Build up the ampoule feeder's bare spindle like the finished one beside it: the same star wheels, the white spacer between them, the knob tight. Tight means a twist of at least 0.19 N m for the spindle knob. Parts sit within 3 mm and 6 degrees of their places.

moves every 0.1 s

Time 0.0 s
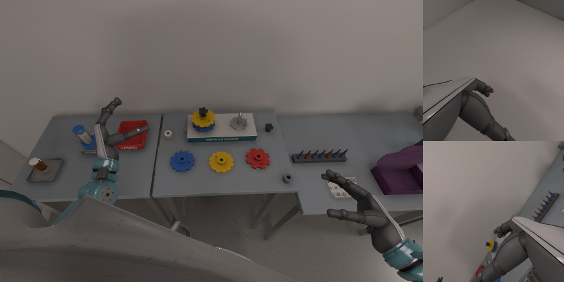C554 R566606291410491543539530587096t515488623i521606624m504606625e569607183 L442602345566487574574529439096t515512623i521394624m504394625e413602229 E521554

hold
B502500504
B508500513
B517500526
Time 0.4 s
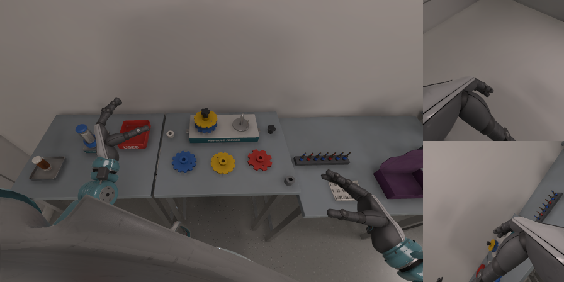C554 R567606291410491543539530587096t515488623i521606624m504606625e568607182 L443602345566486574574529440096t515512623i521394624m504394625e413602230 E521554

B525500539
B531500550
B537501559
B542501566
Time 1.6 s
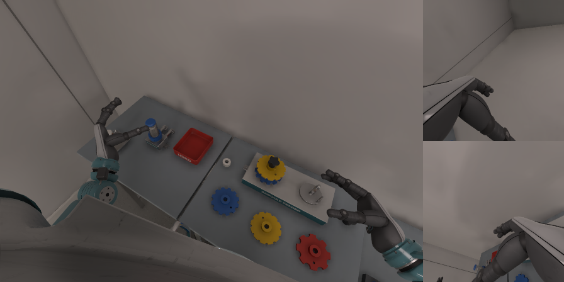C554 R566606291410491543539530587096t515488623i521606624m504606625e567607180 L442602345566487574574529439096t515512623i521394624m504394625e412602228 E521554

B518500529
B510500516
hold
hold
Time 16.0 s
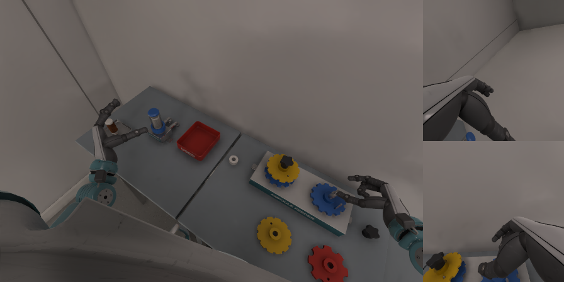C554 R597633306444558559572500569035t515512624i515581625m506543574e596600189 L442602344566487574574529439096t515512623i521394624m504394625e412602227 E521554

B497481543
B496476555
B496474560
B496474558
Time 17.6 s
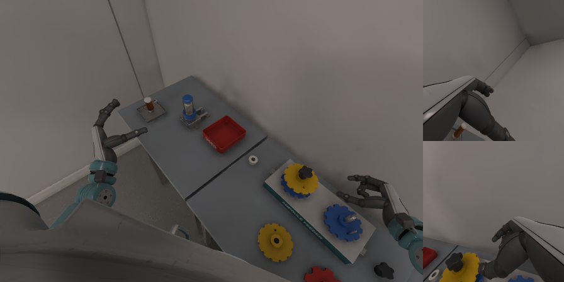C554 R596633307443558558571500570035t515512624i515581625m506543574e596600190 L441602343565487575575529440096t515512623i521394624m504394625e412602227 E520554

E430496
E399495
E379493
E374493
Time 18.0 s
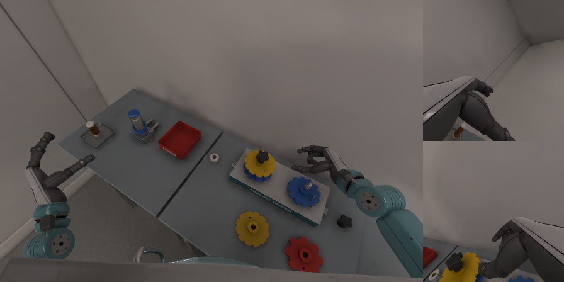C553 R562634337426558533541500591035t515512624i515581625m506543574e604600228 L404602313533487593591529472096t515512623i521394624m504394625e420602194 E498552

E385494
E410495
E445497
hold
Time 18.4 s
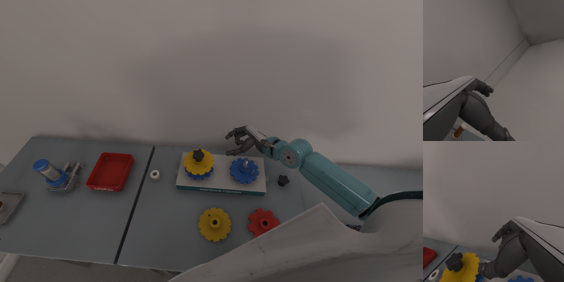C551 R512634353419558499499500600035t515512624i515581625m506543574e595601271 L378603265491487599595529512096t515512623i521394624m504394625e442602164 E474551

hold
hold
hold
hold
hold
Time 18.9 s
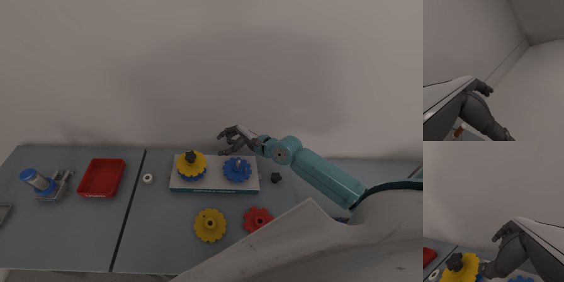C551 R508634353419558496496500600035t515512624i515581625m506543574e594601274 L377603261488487598594529516096t515512623i521394624m504394625e444602162 E472551

R493500499500501499500
R483499496500502499500
R470498493500503498500
R459498490500505497500
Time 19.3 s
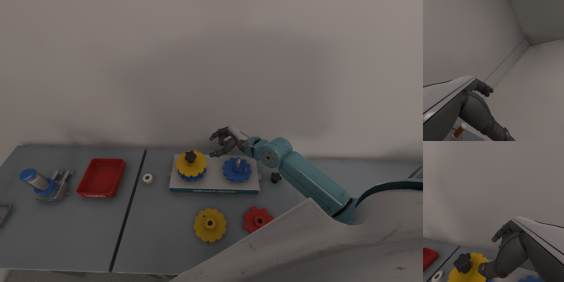C551 R501634351420559498498500600035t515512624i515581625m506543574e586606271 L377603261488487598594529516096t515512623i521394624m504394625e444602162 E472551

R450499489500506496500
R445500488500506495500e438518484
R444504488500506495500e447511492
R445508488500507496500e455506498
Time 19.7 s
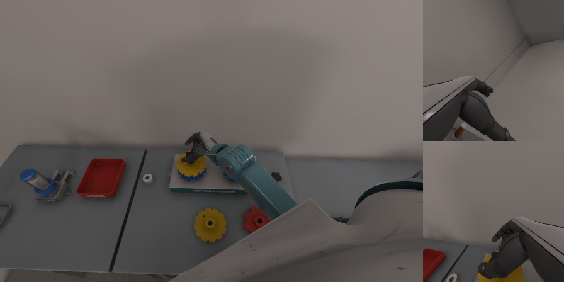C551 R475635346424565506508500600035t515512624i515581625m506543574e561614265 L377603261488487598594529516096t515512623i521394624m504394625e445602162 E472551

R447514488500507496500e460502502
R449520488500506496500e462499505
R455528490500505496500e467497508
R461534491500504496500e473497511
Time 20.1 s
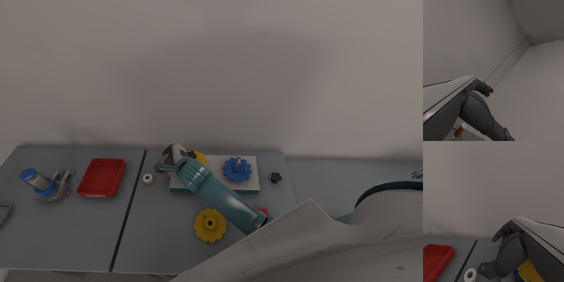C551 R455645341429569512517500599035t515512624i515581625m506543574e545614267 L377603261488487598594529516096t515512623i521394624m504394625e445602162 E472551

R471538493500503498500e480496515
R480538495499503499500e487496517
R489530497499502499500e492496516
R495521499e496497513
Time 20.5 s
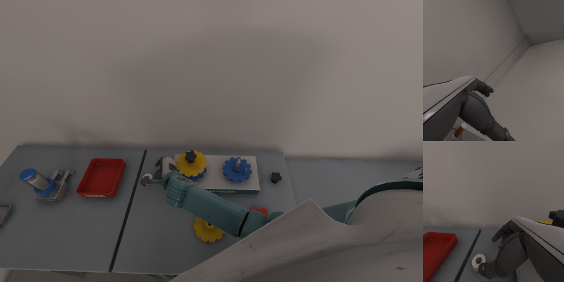C551 R447659339431571514520500598035t515512624i515581625m506543574e538613273 L377603261488487598594529516096t515512623i521394624m504394625e445602162 E472551

R498511500e499498507
R500504500500500500500
hold
hold
R497505501t500503500i500497500
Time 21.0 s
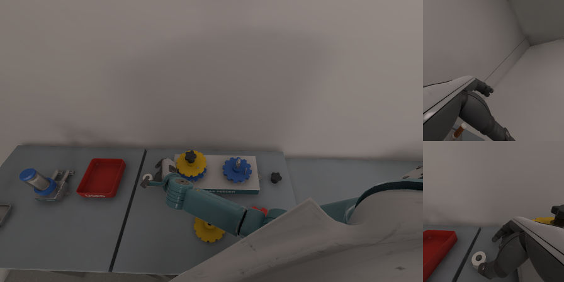C551 R447661339431571514520500598035t515512624i515581625m506543574e538612275 L377603261488487598594529516096t515512623i521394624m504394625e444602162 E472551

R493511502e491496507
R488516503t501509499i501491499m500500498e485494513
R486519503t500502500i500498500m500501500e481491515
R487518502t500499500i500501500m500500501e481491514
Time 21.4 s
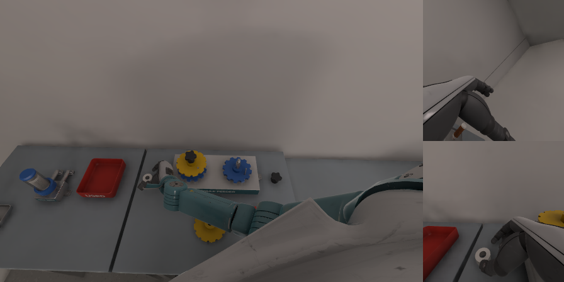C551 R443667340431571514520500598027t516518624i515575625m506543573e532610279 L377603261488487598594529516096t515512623i521394624m504394625e444602162 E472551

R490514502m500500501e483491513
R493510502e487492510
R495506501e490494507
hold
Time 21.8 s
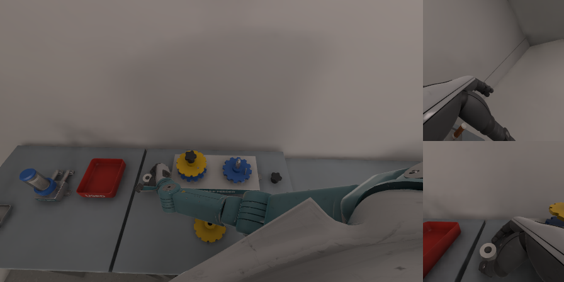C551 R439672341431571514520500598031t515515624i515578625m506544574e526606283 L377603261488487598594529516096t515512623i521394624m504394625e444602162 E472551

R499501500
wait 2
Rt499503500i500498500
Rt500506500i500495500
hold
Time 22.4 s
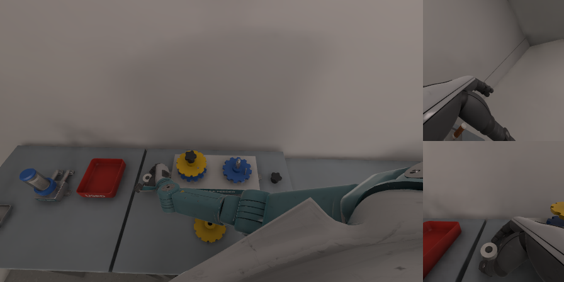C551 R438672341431571514520500598028t516518624i515576625m506544574e525606283 L377603261488487598594529516096t515512623i521394624m504394625e444602162 E472551

Rt499505500i500495500
Rt499504500i500496500
Ri500496500
Rt499504500i500495500
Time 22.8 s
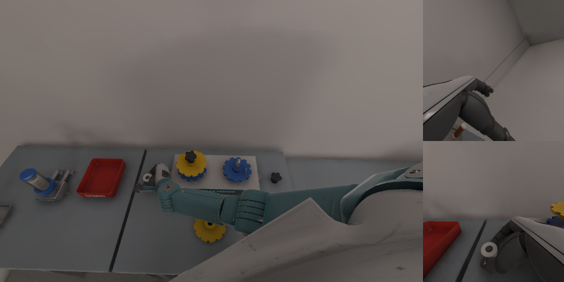C551 R438672341431571514520500598021t516522624i515572625m506543574e525606283 L377603261488487598594529516096t515512623i521394624m504394625e444602162 E472551

Rt499501500i500499500
Rt499505499i500496499m500500499
Rt500508498i501493498m500500497
R500500500t500506499i501494499
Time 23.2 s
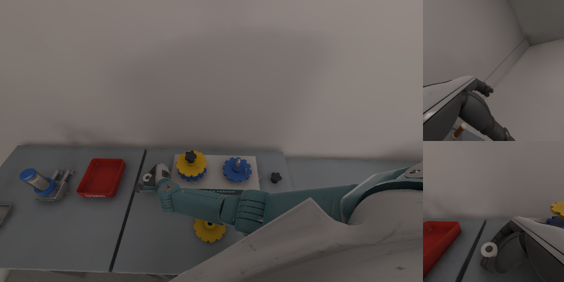C551 R439672341431571514520500598019t516523624i515570625m506544572e525606283 L377603261488487598594529516096t515512623i521394624m504394625e444602162 E472551

R500496500t499504499i500496499m500500497
R501489501i500497500m500500497e510503503
R505477501m500500497e521505507
R510466501t500504500e530507507
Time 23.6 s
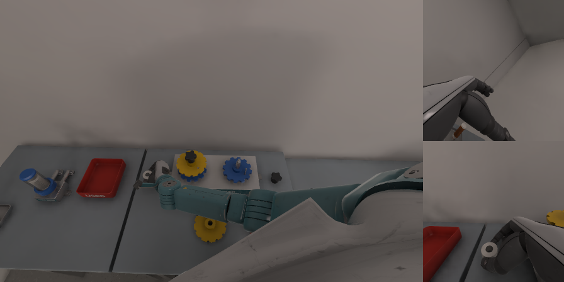C551 R440666341431571514520500598019t515523624i515571626m506544569e530607285 L377603261488487598594529516096t515512623i521394624m504394625e444602162 E472551

R518457500e538508505
R526451500500500500500e542506506
R535451501t501505499i500494499m500500499e545503506
R542455502t501506499m500500498e546502502
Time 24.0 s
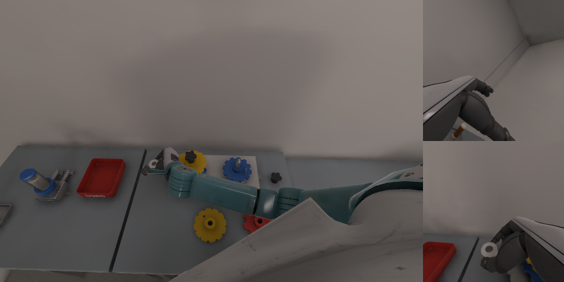C551 R450648341431571514520500598019t515523625i515570626m506544568e548610287 L377603261488487598594529516096t515512623i521394624m504394625e444602162 E472551

R548462503500501500500t501507499i501493499m500501498e548499501
R552469503t501508498i501493498m500501498e551494502
R557479503i501492498m500501497e555489501
R560488503e559485498
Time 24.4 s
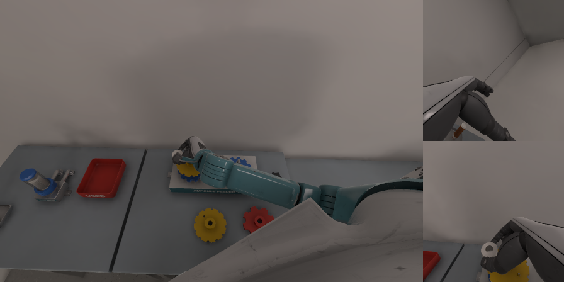C551 R476634342431571515521500598019t516523624i515570625m506545565e569608288 L377603261488487598594529516096t515512623i521394624m504394625e444602162 E472551

R562495503500501501500m500500498e560480495
R563500503e559474493
R563503503500501500500e557468492
R562505503t500506499i501494499e553463491
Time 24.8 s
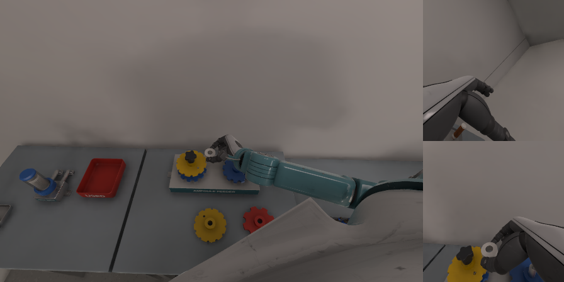C551 R503634344431571515522500597019t516523624i515570625m506545563e595597285 L377603261488487598594529516096t515512623i521394624m504394625e444602162 E472551

R559507502t500504500i501496500m500500501e546462490
R554508502501501500500i501497500m500500502e537465489
R541509502m500499503
R527509501t500504499m500499503
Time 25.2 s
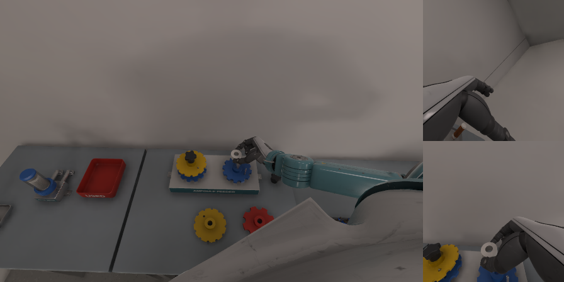C551 R522637344431571516523500597020t516523625i515570626m506544565e611583281 L377603261488487598594529516096t515512623i521394624m504394625e444602162 E472551

R514508501
R504506501
R500503500
hold
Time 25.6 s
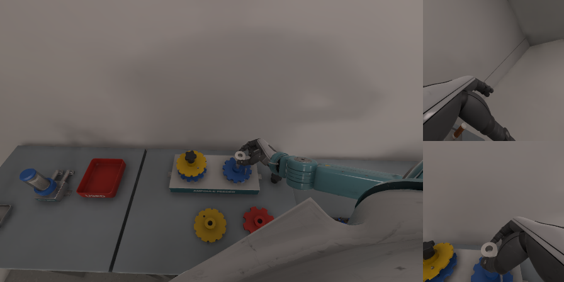C551 R525640345431571517523500597019t516523624i515570626m506544567e612582279 L377603261488487598594529516096t515512623i521394624m504394625e444602162 E472551

hold
R499502500
R499504500499500499500
R499507499
R498510499
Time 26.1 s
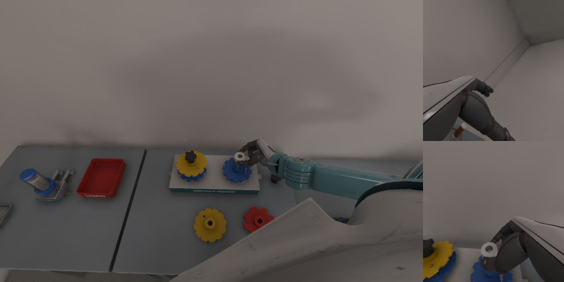C551 R525641345432571516523500597019t516523624i515570626m506544567e611583279 L377603261488487598594529516096t515512623i521394624m504394625e444602162 E472551

R498513499
R500515500
R500516500
R500516500
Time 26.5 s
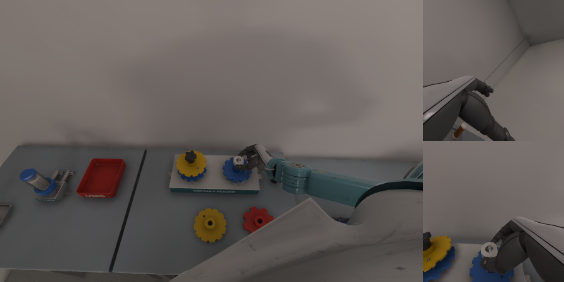C551 R525647344432571516523500597019t516523624i515570626m506544567e609587277 L377603261488487598594529516096t515512623i521394624m504394625e444602162 E472551

R500517499
R500517500
R500513500
R500508500e497503500
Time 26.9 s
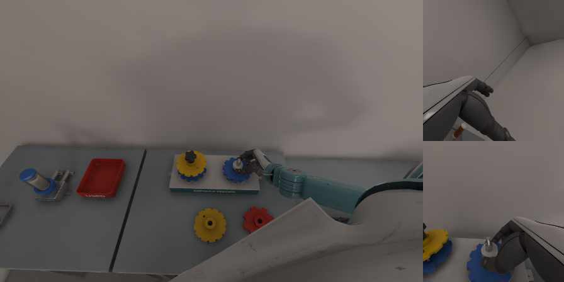C551 R525654344432571516523500597019t515523624i515571626m506544567e606591274 L377603261488487598594529516096t515512623i521394624m504394625e444602162 E472551

hold
hold
Ri500495499m500500501
Ri500494499
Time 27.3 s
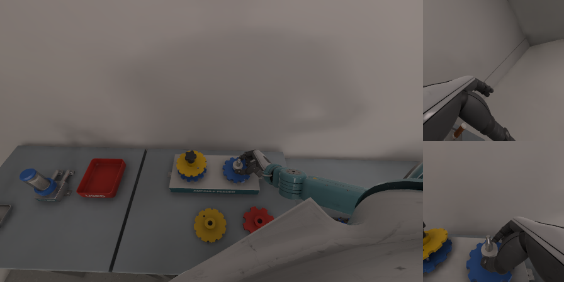C551 R525655345432571516523500597019t516523624i515571626m506544567e605591275 L377603261488487598594529516096t515512623i521394624m504394625e444602162 E472551

Ri500495499m500501500
Rt500501500i500499500m500500499
Rt500499500i500501500
Rt500499500i501502500
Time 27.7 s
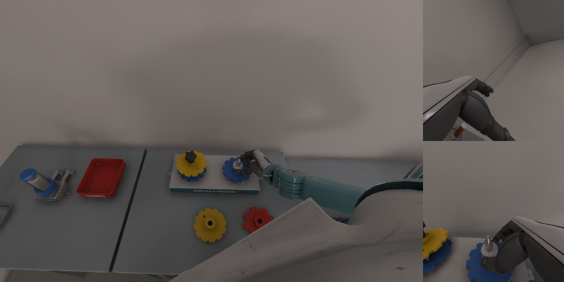C551 R525655344432571516523500597020t516523624i515571626m506544567e605591275 L377603261488487598594529516096t515512623i521394624m504394625e444602162 E472551

R500500500500499500500t500498500i501502500
R500495500t500497500i500503500
R500488500500500500500t500494500i500506500m500500502
R500479500t499491500i499508500m500500504
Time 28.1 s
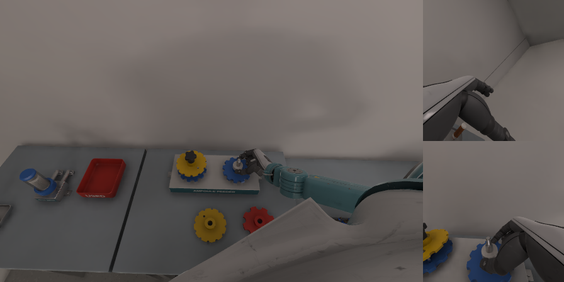C551 R525653344432571516523500597025t516520624i516575626m506544567e607590275 L377603261488487598594529516096t515512623i521394624m504394625e444602162 E472551

R499472499500499500500m500500505
R497472497500493499500m500500505
R494477495500486499500
R490486491500478498500
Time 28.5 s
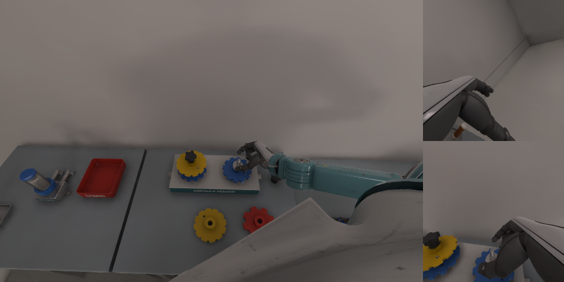C551 R523642343431572509513500599035t515513624i515581626m506543573e612580282 L377603261488487598594529516096t515512623i521394624m504394625e444602162 E472551

R487494488500472497500
R488499488500471497500m500500501
R489502488500473498500
R490504489500476498500
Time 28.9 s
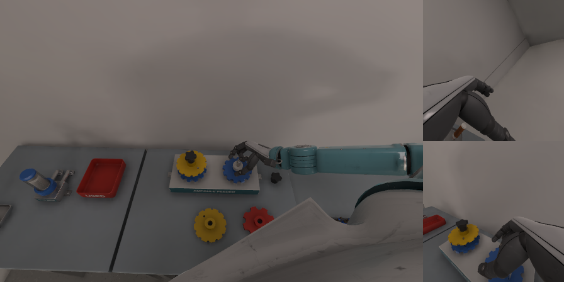C551 R518641336436575482473500596035t515512624i515581626m506543574e612569295 L377603261488487598594529516096t515512623i521394624m504394625e444602162 E472551

R492504492500480498500
R494504493500483499500
R494505493501484499500
R492505492501484499500
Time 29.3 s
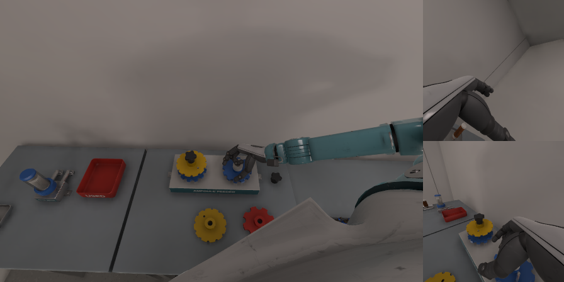C551 R515643332445576467448500585035t515512624i515581626m506543574e607563306 L377603261488487598594529516096t515512623i521394624m504394625e444602162 E472551

R491505491501482499500
R491506490501480498500e478490526
R490507489501478497500
R488508486501474498500
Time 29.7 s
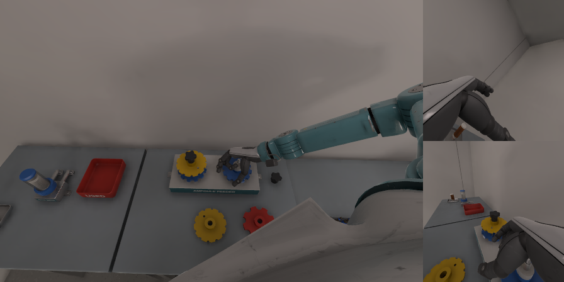C551 R512645328458578454426500567035t515512624i515581626m506543574e598559317 L377603261488487598594529516096t515512623i521394624m504394625e444602162 E472551

R485509485502469498500
R484510483503467498500
R483510483503466498500
R484510482503466499500
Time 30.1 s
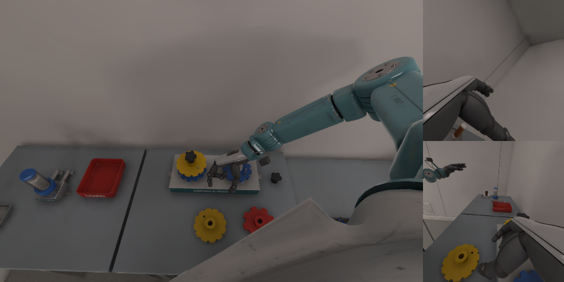C551 R506649320485581443403500526035t515512624i515581626m506543574e581559328 L377603261488487598594529516096t515512623i521394624m504394625e444602162 E472551

R483509482503467499500
R483509481503467500500
R483509480504467501500
R484510480503467501500e454511502
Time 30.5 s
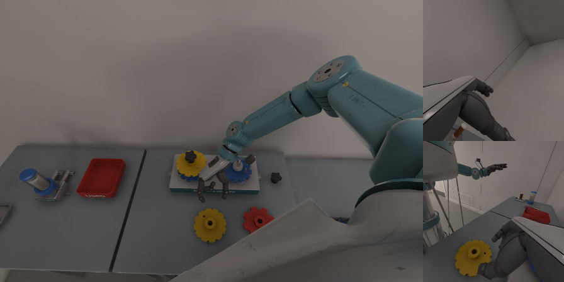C551 R501654312513584447403500476035t515512624i515581626m506543574e561561332 L377603261488487598594529516096t515512623i521394624m504394625e444602162 E472551

R484510480503467501500e455514498
R485509481503468501500e457513495
R486508482502471501500
R489506487502479501500
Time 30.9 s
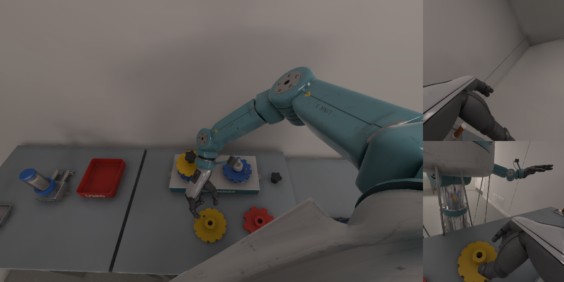C551 R495657305533586461424500435035t515512624i515581626m506543574e543567330 L377603261488487598594529516096t515512623i521394624m504394625e444602162 E472551

R493504491501486501500
R497502495500493501500
hold
hold
